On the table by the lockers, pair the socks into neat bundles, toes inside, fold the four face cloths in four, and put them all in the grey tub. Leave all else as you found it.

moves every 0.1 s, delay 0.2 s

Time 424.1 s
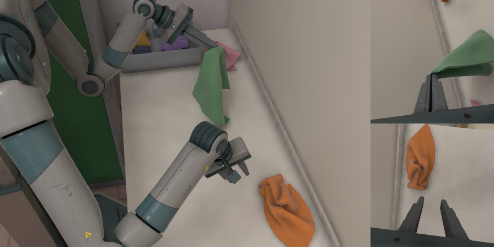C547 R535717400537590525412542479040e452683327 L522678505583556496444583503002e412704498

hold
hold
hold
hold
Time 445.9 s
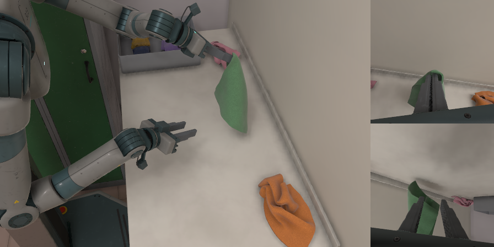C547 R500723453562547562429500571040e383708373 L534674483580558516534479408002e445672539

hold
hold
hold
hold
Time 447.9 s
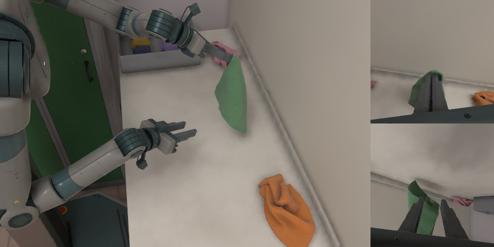C547 R500723453562547562429500571040e383708373 L534674483580558516534479408002e445672539

hold
hold
hold
hold
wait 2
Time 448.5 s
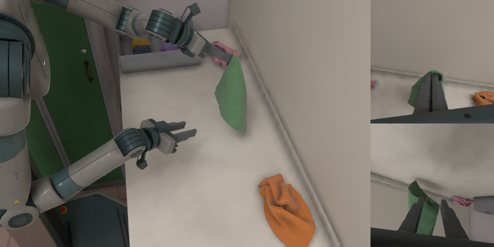C547 R500723453562547562429500571040e383708373 L534674483580558516534479408002e445672539

hold
L499499499503500502500
L500499499507500503500
L501498498513500506500
L501498497517500508500
L501498497519501509500
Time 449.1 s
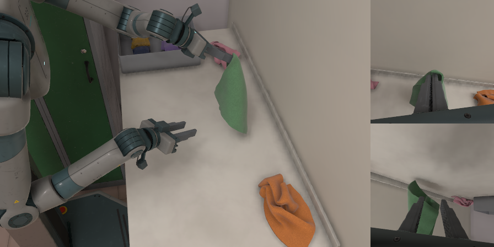C547 R500723453562547562429500571040e383708373 L534674482578559518534484407002e446671538

L501497496520502510500e526477486
L501497497519502511500e525476486
L501497498519502511500
L501497499518502511500
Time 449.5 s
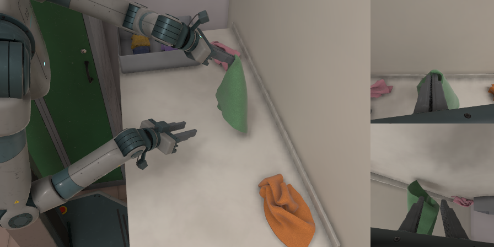C547 R500723453562547562429500571040e383708373 L535674481572561532532511406002e455664532

L500498497518503512500e524466491
L500498498517504512500e530445500
L500497499517504512500e531436503
R499499500 L500497502516504512500e527440500
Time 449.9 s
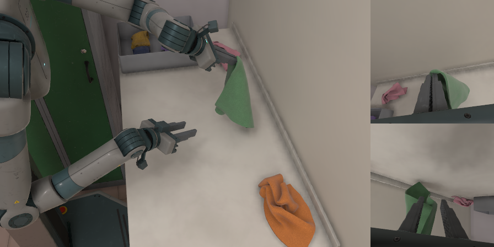C547 R500723453562547562429500571040e383708373 L536674480567562541527531409002e461658528

L499497502515504513500e522449494
L499497502514504514500e518457490
L499497501514504515500e515462488
L500497501514504516500e513467485
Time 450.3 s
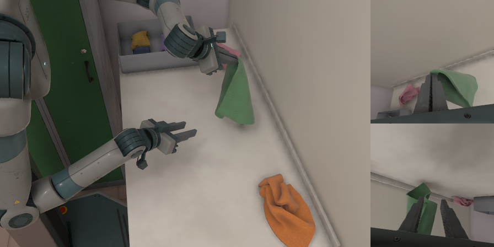C547 R500723453562547562429500571040e383708373 L536673480561561550518551416002e470638528

L500497501513504517500e511470485
L500497501512505517500
L500498501512505518500e509475482
L499498500512505519500e509472480
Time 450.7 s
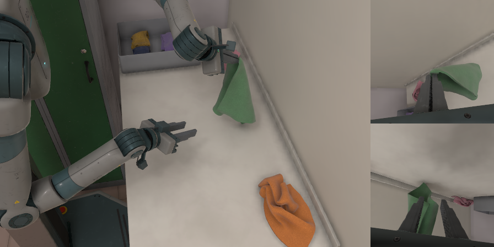C547 R500723453562547562429500571040e383708373 L537672481553563558504566425002e475626523

L499498500511504519500e509469478
L499497500510504518500e508468478
L500497500508503516500e506471480
L499497501506503513500e505476482
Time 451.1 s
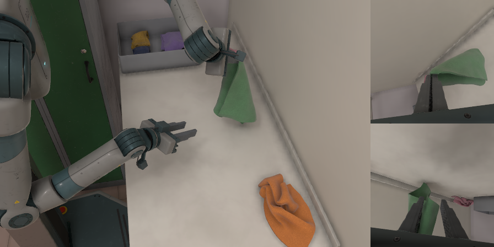C547 R500723453562547562429500571040e383708373 L537672481543564564485575435002e478618516

L499498501504502510500
hold
hold
L498499500501501501500
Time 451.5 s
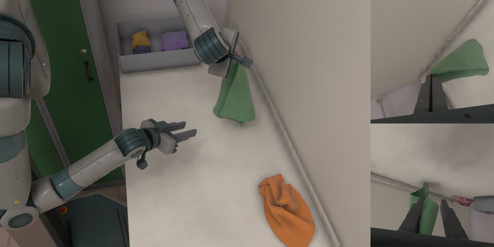C547 R500723453562547562429500571040e383708373 L537672481535565568472576442002e479609510

hold
hold
hold
hold
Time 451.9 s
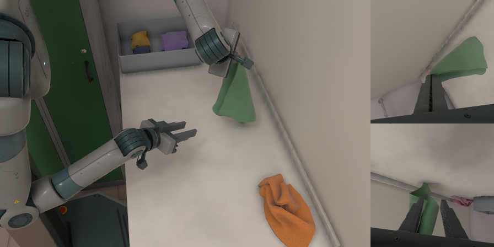C547 R500723453562547562429500571040e383707373 L537672481535564568471577443002e479609510

hold
hold
hold
hold
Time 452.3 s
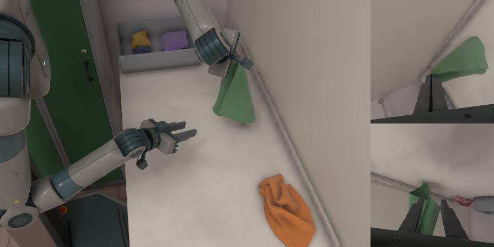C547 R500723453562547562429500571040e383707373 L537672481535564568471577443002e479609510

hold
hold
hold
hold
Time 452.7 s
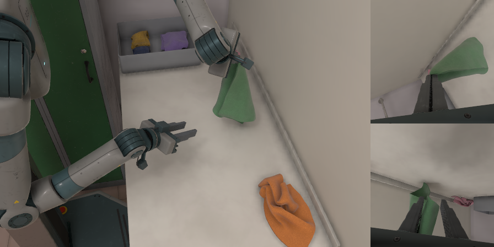C547 R500723453562547562429500571040e383707373 L537672481535564568471577443002e479609510

hold
hold
hold
hold
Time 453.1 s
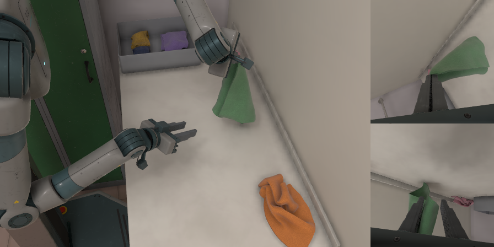C547 R500723453562547562429500571040e383707373 L537672481535564568471577443002e479609510

hold
hold
hold
hold
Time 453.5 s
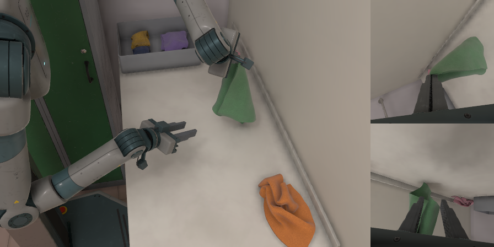C547 R500723453562547562429500571040e383707373 L537672481535564568471577443002e479609510

R498497505501504500500
R497495510501507499500
R497495510e489501523
Re500502504 L498498502e500497499
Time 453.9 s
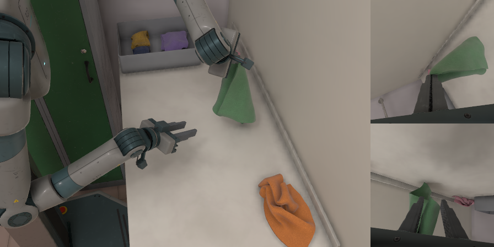C547 R500723454564547561431500572040e383707374 L537672480535564568471577443002e479609510

Re510503487
R499497506500505500497e502501502
R499494515501511499500e483496536
R498493519501514499500e478495546
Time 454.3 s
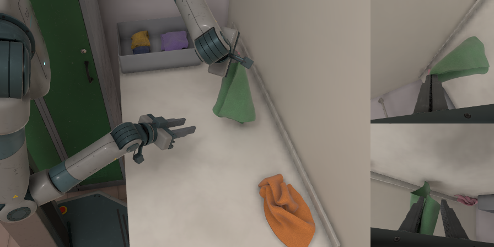C547 R500722456567546558435500576037e381708378 L537672481535564568471577443002e479608510

R497494515e490498525
Re507502496
Re518505478
R500499499500501500497e523505472
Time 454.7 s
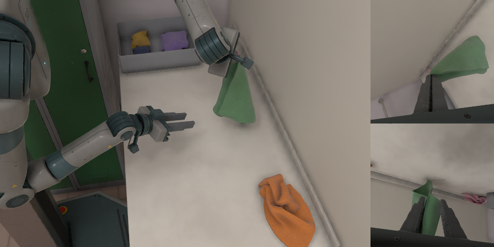C547 R499720461574545550444500583037e377707387 L537672481535564568471576443002e479608510

R501498505500505500500e511503496
R501495514501512499500e493498530
R500494517501513499500e490498536 L498499501
R498495514e502501517
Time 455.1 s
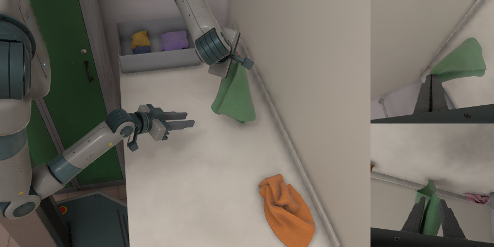C547 R500720461576545547447500585034e381708381 L538672480535564568471577443002e479608510

R499497506e517505492
Re526506478
R500500498500501500497e529506475
R502498504500506500500e514503502
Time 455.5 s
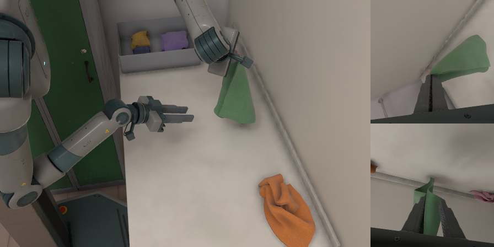C547 R500718466580544540456500590034e380708388 L537672481535564568471576443002e479608510

R503497512500513499500e498499533
R503496514500513499500e499499534
Re513502513
R500497504e527505490
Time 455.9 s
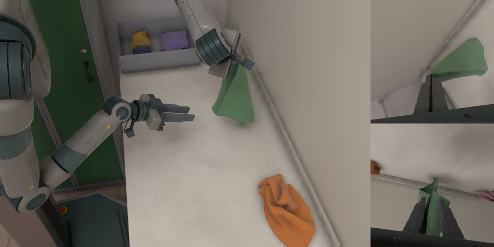C547 R501718468584544531465500594031e384709390 L537672480535564568471577443002e479608509

Re535506478
R500499499501501500500e537506477
R503500502500506500500e524503501
R506500508500513500500
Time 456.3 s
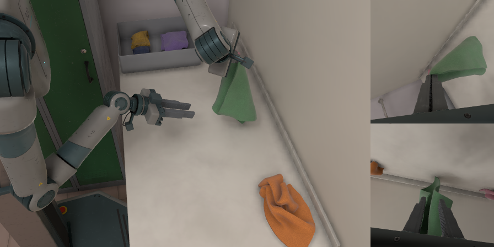C547 R502718469585544528468500595031e390710387 L537672481535564568471576443002e479608510

R505498510500513500500e504499534
Re513501517
Re524502497
R503499501500504500496e524502501
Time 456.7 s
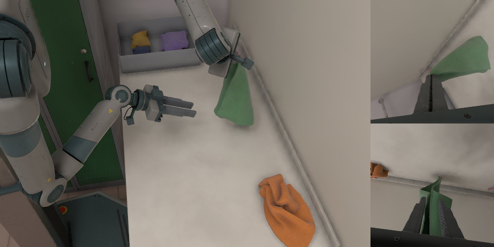C547 R504718471588544518480500598031e396710392 L537672481535564568471576443002e479608509

R509500504500511500500e515499524
R510500508500514500500e511497536
R506499509e516498525
Re524500506
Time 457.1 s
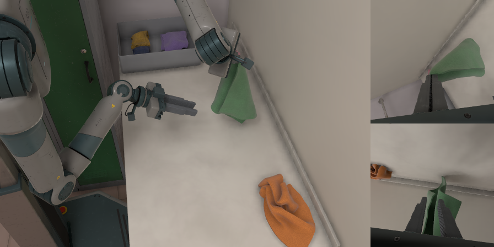C547 R506718472589544509490500599027e402710397 L538672480535564568471577443002e479608509

R502499502500504500500e527500499
R509501503500509500497e525497516
R513501506500514500500e525494531
R511500508500512500500e528495526
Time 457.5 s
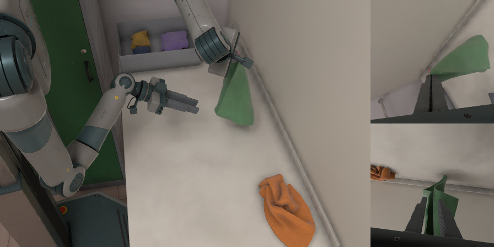C547 R508718473590544502497500600024e409710399 L537672481535564568471577443002e479608510

Re530496510
Re531498498
R505500501500505501500
R511501503500510501500e526493520
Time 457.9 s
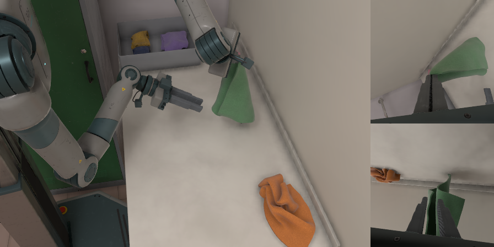C547 R511718476590543493508500600024e416709405 L537672481535564568471576443002e479608509

R511501505500510500500e528491521
Re531492510
Re530494499
R502499500500502501500
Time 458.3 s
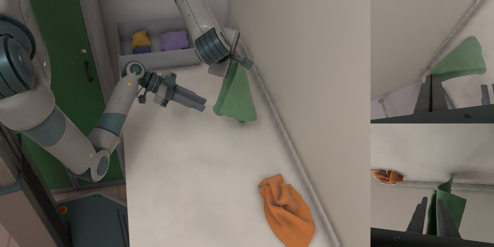C547 R514719476589544485516500599024e424707408 L537672481535564568471577443002e479608509

R504499501501504501500
R505500501500505501500
hold
R501500501500502500500
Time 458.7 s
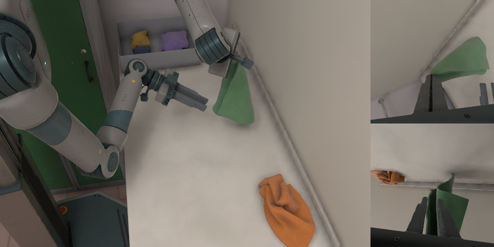C547 R516719477588544481521500598024e432705410 L537672481535564568471577443002e479608509

hold
hold
hold
hold
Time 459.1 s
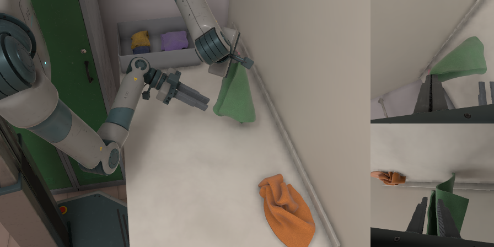C547 R516719477587544480523500597024e432705411 L537672481535564568471576443002e479608509

hold
R500500499
R501500498
hold
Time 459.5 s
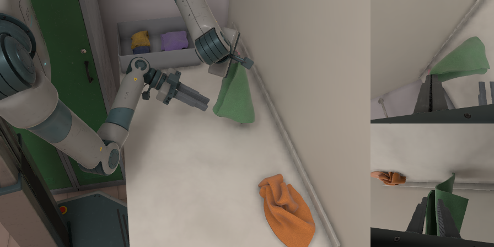C547 R516719477587544480523500597024e432705411 L537672481535564568471577443002e479608509

hold
hold
hold
hold
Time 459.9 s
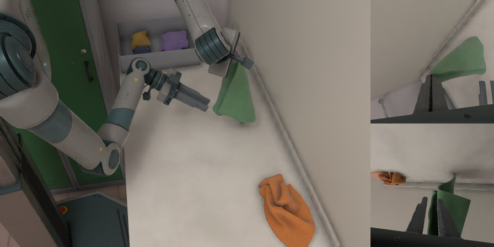C547 R517720477587544480523500597024e432705411 L537672481535564568471577443002e479608509

hold
hold
hold
hold
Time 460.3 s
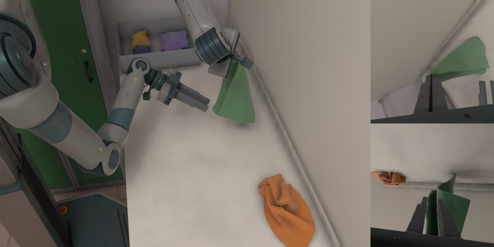C547 R517720477587544480523500597024e432705411 L537672481535564568471577443002e479608509

hold
hold
hold
hold
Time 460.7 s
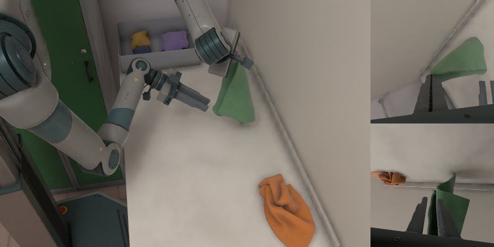C547 R517720477587544480523500597024e432705411 L537672481535564568471577443002e479608509

hold
hold
hold
R501500497
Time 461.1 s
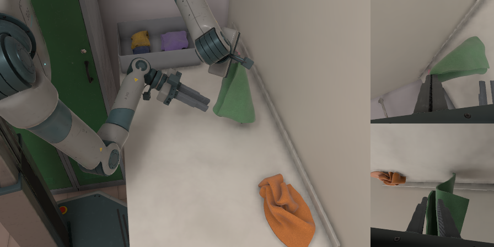C547 R517720477587544480523500597024e432705411 L537672481535564568471577443002e479608509

R503502494500500500497
R507505491
R510507489
R513508489
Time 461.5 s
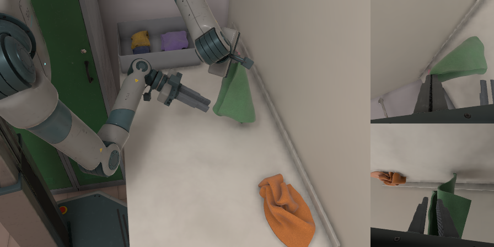C547 R518720475587544480523500597021e433705409 L537672481535564568471577443002e479608509

R514509489
R515509491
R516508494
R516507496
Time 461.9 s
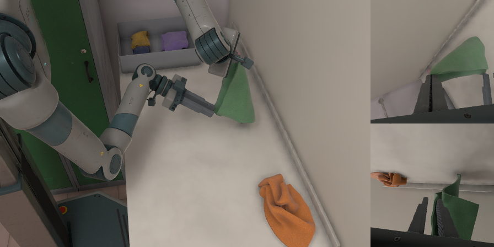C547 R522723472587544480523500597021e434705407 L537672481535564568471577443002e479608509

R515506497
R512505498
R509503499
hold
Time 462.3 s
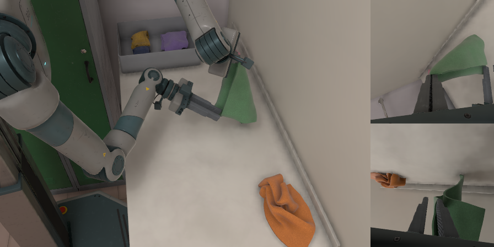C547 R527726470587544480523500597021e436705406 L537672481535564568471577443002e479608509

hold
hold
hold
hold
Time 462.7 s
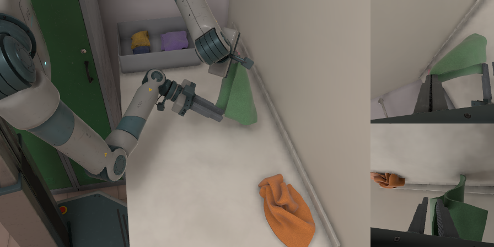C547 R529727470587544480523500597021e437705406 L537672481535564568471577443002e479608509

hold
hold
hold
hold
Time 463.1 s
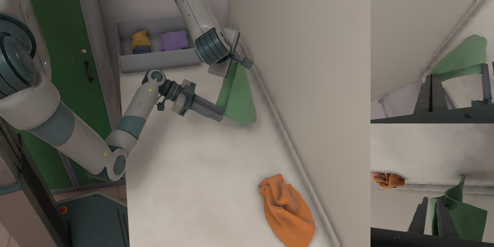C547 R529727470587544480523500597021e438705406 L537672481535564568471577443002e479608509

hold
hold
hold
hold
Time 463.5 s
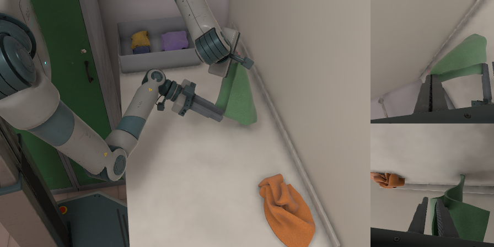C547 R529727470587544480523500597021e438705406 L537672481535564568471577443002e479608509

hold
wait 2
R496498500
R492496500
R488494500
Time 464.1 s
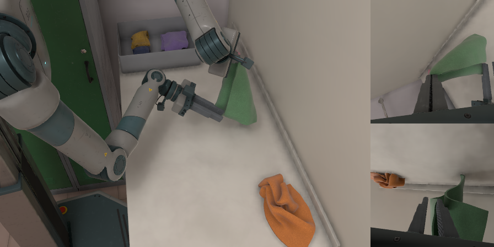C547 R529727470587544480523500597021e438705406 L537672481535564568471577443002e479608509

R488493502
R490494505
R495497507
R500500507
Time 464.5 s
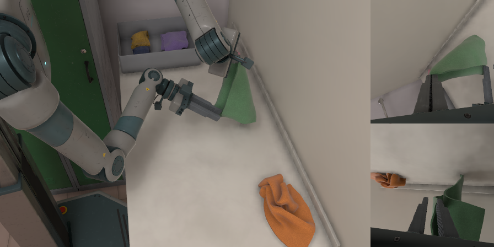C547 R526725471587544480522500597021e435705406 L537672481535564568471577443002e479608509

R505502506
R508503503
R509504500
R508503498
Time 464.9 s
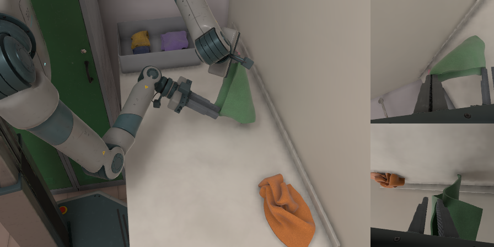C547 R526725473587544480523500597021e436705408 L537672481535564568471577443002e479608509

R506503497
R503501497
hold
hold
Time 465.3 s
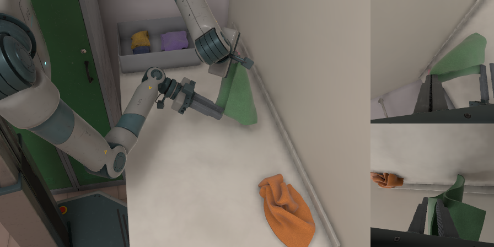C547 R529727472587544480523500597021e437704408 L537672481535564568471577443002e479608509

hold
hold
hold
hold
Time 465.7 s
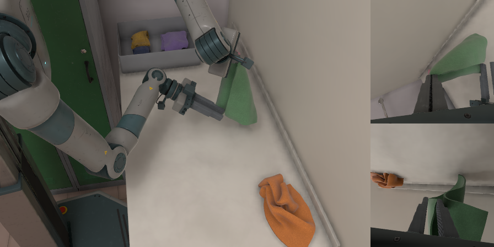C547 R529727472587544480523500597021e437704407 L537672481535564568471577443002e479608509

hold
hold
hold
hold
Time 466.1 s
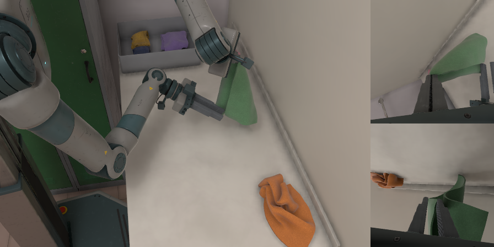C547 R529727472587544480523500597021e437704407 L537672481535564568471577443002e479608509

R497498500 L498499500499498498500e500499499
R495497500500500499503e502500499 L499499500498495495500e500496498
R492495500500500499503 L499500500496492491500e501493496
R491493499 L499500500495489488500e501490495
R490492499500500500500 L499499500493487486500e501487496
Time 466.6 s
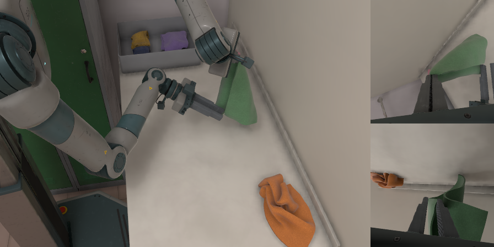C547 R529727472588544480523500597024e437704407 L537672481535564568475576441002e479607509

R489491499e498499500 L499499500493486485500e501486495
R489491500e496501501 L499500501492486485500e500486495
R489491500500500500504 L499500501493486485500e500487495
R489491500 L499500500493486485500e500488494
